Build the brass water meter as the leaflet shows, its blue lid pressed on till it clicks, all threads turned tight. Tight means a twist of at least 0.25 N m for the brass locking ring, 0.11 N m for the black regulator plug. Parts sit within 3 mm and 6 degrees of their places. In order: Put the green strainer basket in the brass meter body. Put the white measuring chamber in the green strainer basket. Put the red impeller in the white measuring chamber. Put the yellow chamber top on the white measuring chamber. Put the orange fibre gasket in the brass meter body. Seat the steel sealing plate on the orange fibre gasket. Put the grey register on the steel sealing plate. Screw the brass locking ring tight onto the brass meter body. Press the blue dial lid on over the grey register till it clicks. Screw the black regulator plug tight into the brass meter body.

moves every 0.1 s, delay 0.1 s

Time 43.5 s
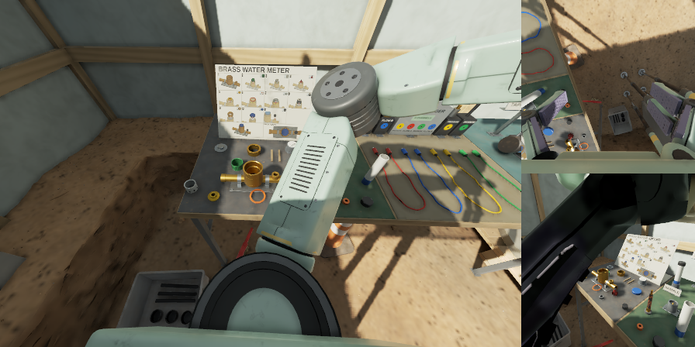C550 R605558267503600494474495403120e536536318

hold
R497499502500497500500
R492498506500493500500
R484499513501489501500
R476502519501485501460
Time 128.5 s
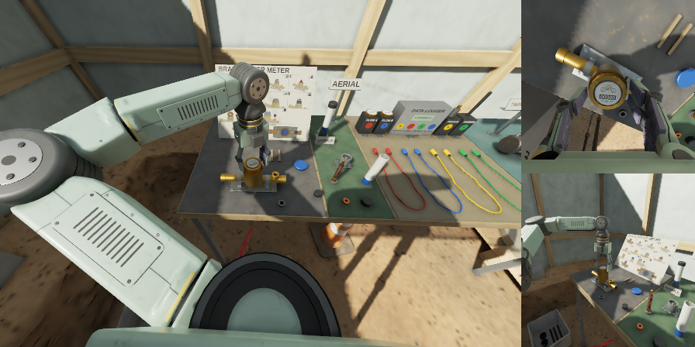C550 R494600346500600500585500553067e426544286

R500500499500440500500e500500500
R500500499500446500500
R500500500500454500500e503488496
R500500500500469500500
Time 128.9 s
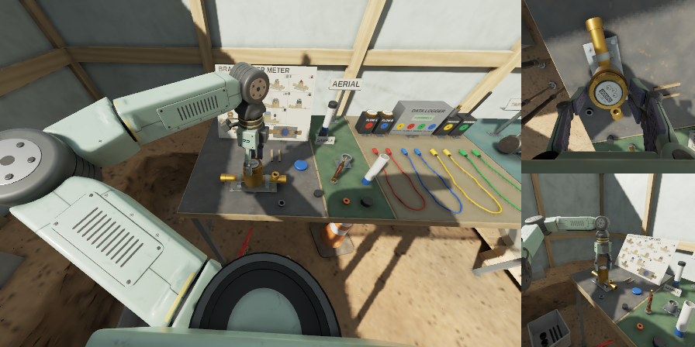C550 R494600346500600500520500598067e426543286

R500500500500485500500
R500500500500496500500
hold
R500500500500500500484
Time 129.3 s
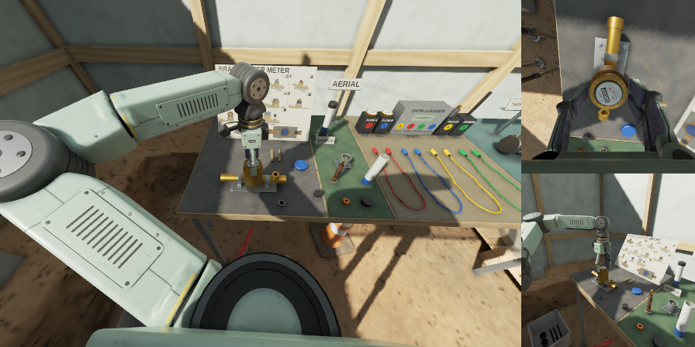C550 R493600346500600500492500600067e427540285

hold
hold
hold
hold
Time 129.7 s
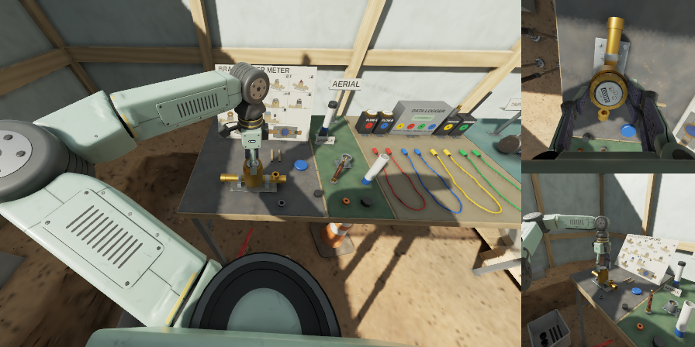C550 R493600346500600500491500600058e427540285

hold
R500500500500500500493
R500500500500500500504
R500500500500508500500
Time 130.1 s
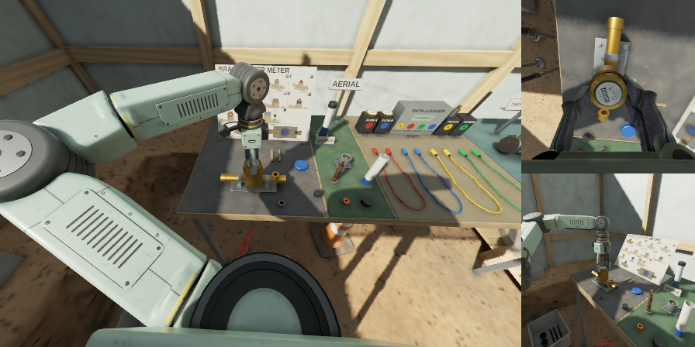C550 R493600346500600500491500600057e427540285

R500500500500521500500
R500500500500536500500
R500500500500549500500e496522509
R500500500500556500500
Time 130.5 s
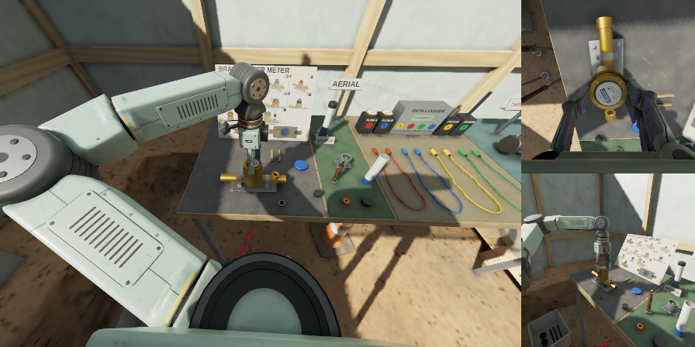C550 R493600346500600500519500598057e426543286

R500500500500559500500
R501500500500559500500
R501500500500559500500e499514506
R501500500499560500500e500505503
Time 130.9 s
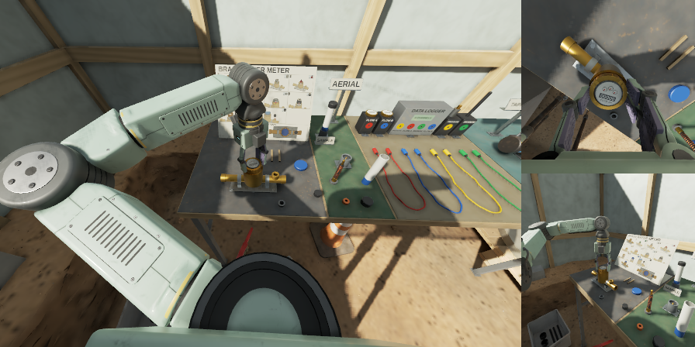C550 R493600346500600501589500545057e424554289

R501500500499559500500
R501500500500559500500e501497500
R501500500500559500500
R501500500500560500500e501494499
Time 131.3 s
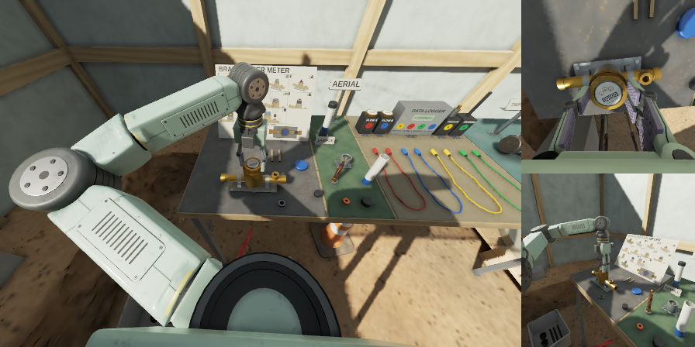C550 R494600346500600500597500475057e424555290

R501500500500559500500e501498500
R501500500500559500500e501498500
R501500500500559500500e500499500
R501500500500560500500
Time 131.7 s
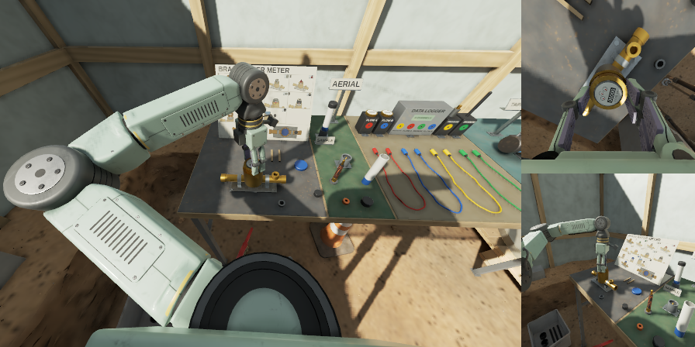C550 R494600346500600500537500407057e424554290

R501500500500560500500e500497499
R501500500500559500500
R501500499500560500500e500496498
R501500500500559500500e499500499
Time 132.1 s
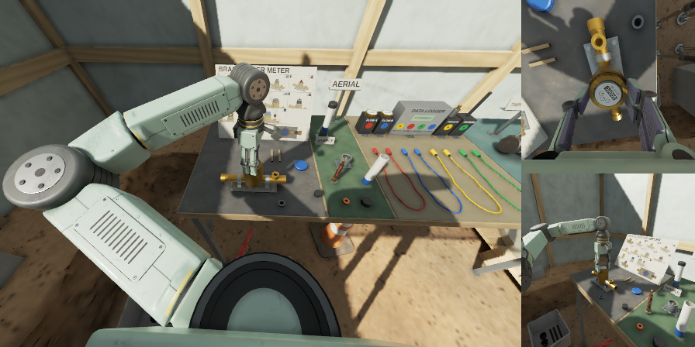C550 R494600346500600500464500407057e424554290

R501500499500560500500e500503501
R501500500500560500500e500500500
R500500500500560500500
R500500500500560500500e500497499
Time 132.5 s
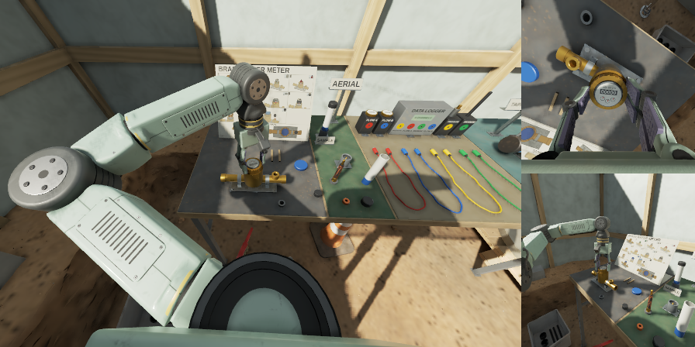C550 R494600346500600500407500464057e424555290

R500500500500560500500e500498499
R500500500500554500500
R500500500500545500500
R500500500500531500500
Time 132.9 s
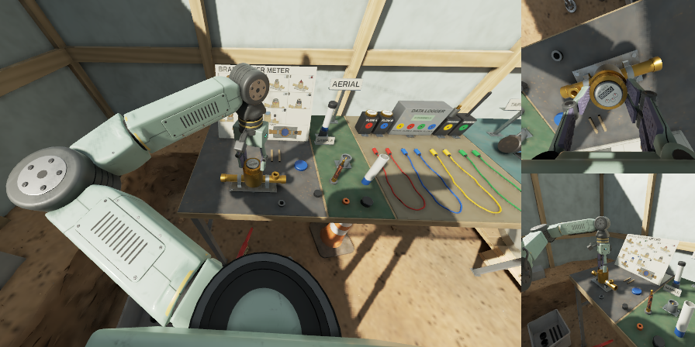C550 R493601346500600500410500543057e424556290

R500500500500515500500
hold
hold
R501500500500500500510
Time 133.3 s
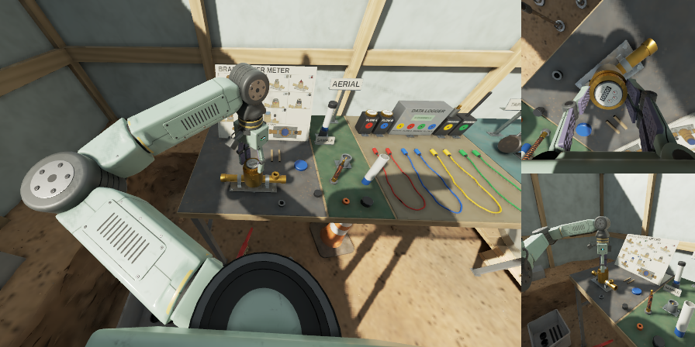C550 R493601346500600500425500567057e424558291

hold
hold
hold
R499500500500497500500
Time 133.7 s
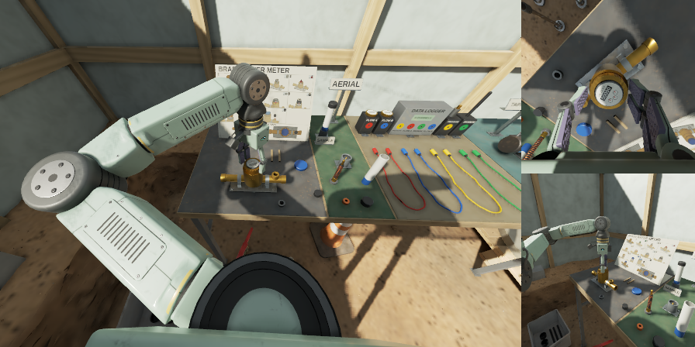C550 R494601346500600500425500567068e424558291

R499500500500486500500
R500500500500472500500
R500499500500456500500
R500499500500446500500e502479493
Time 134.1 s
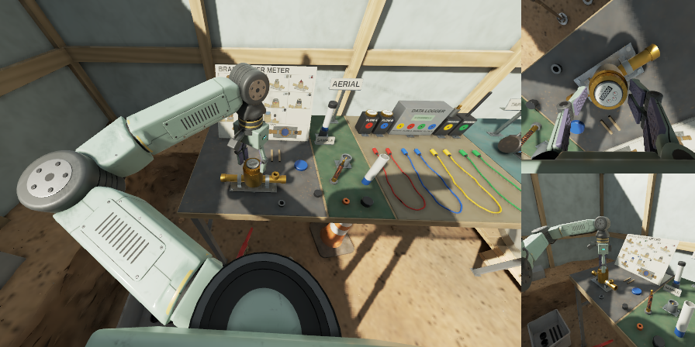C550 R494601346500600500414500551067e424557291

R500500500500441500500
R500500500500442500500
R500500500500440500500
R500500500500440500500e502486494
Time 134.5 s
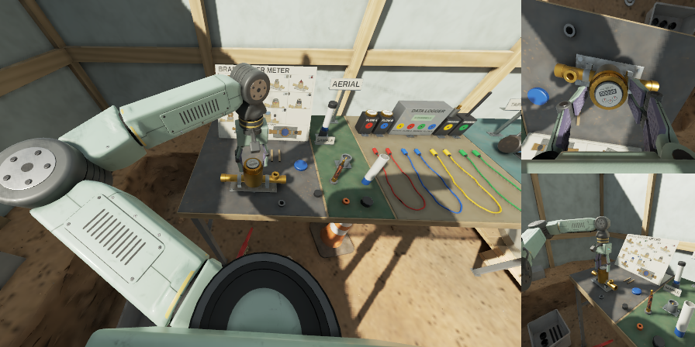C550 R494601346500600500403500476067e425548288

R500500500501440500500e501493497
R500500500501440500500e499501499
R500500500500442500500e500500500
R500500500500442499500e501496498
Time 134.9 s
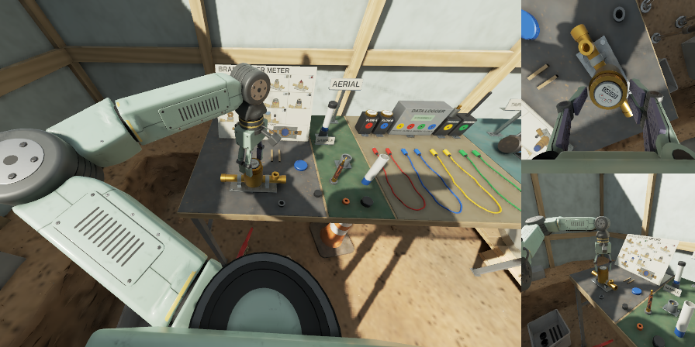C550 R494601346500600500454500411067e426545287

R500499501500441500500e500498499
R500500500500440500500e500498499
R500501500500441500500e499503501
R500500500500440500500e500498499
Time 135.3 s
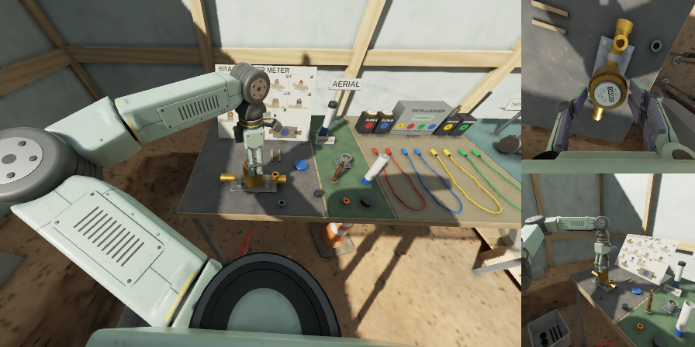C550 R494600346500600500534500406067e426544286

R500500500500440500500e499502500
R499500500500441500500e500500499
R500500500500441500500e499504501
R500500500500440500500e500499500
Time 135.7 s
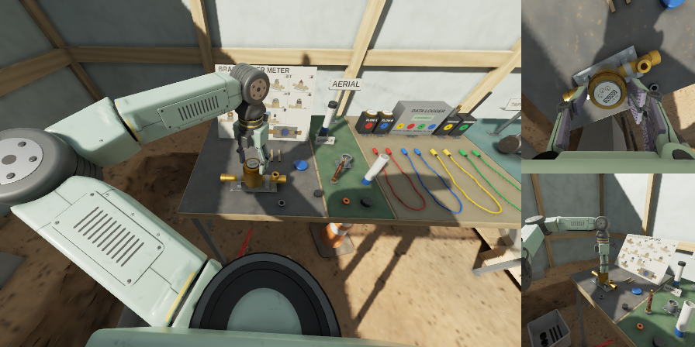C550 R494600346500600500592500462067e426544286

R500500500500440500500e499502501
R499500500500440500500e500498499
R500500500500441500500e500502500
R500500500500441500500e501499500
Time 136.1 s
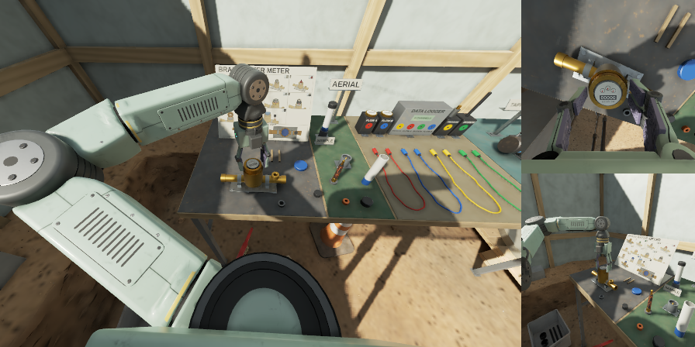C550 R494601346500600500590500544067e426545286

R500500500500441500500e500503501
R500500500500443500500
R500500499500450500500e502492497
R500499499500460500500e500501501
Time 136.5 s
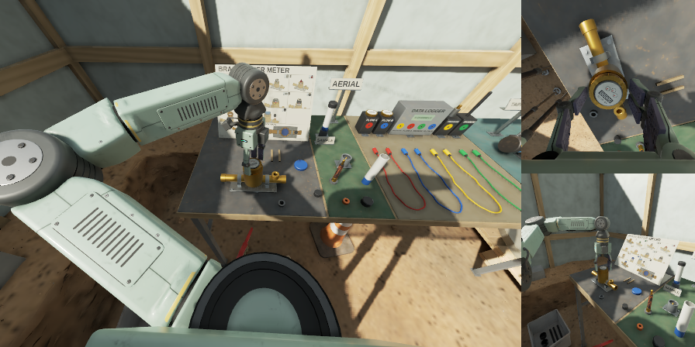C550 R494600346500600500529500596067e426544286

R500500500500478500500e498510504
R500501501500491500500
hold
R500499499500500500484
